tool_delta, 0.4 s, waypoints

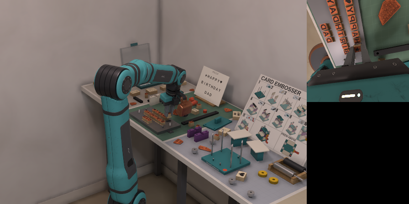R 81 1045 2167, -12 98 17, 82 0 57, 19. Camera 1904, 0 41 91, 100 0 0

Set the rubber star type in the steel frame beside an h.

R494501519500500500481
